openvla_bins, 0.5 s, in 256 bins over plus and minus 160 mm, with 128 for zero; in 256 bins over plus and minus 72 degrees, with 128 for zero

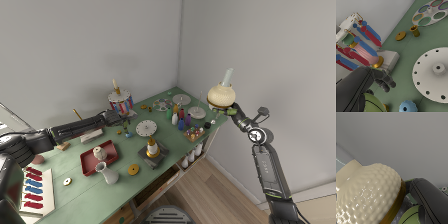R 259 -36 586, -82 -31 49, 57 -56 60, 72, tips 14 5 124, 24 91 126, 5 93 125, -10 43 56, -22 41 51. L -263 101 726, 1 73 68, 19 67 -72, 62, tips 15 -8 125, 24 -85 126, 6 -85 126, -10 -40 66, -21 -39 59. Base. Head 1 43. Camera 665, 0 -73 -68

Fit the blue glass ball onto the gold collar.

128 128 128 128 128 128 150 128 128 128 128 128 128 128 128 128 128 128 128 128 128 128 124 141 141 129 125 125 164 128 128 128 128 128 128 128 128 128 128 128 128 128 128 128 128 128 128 128 128
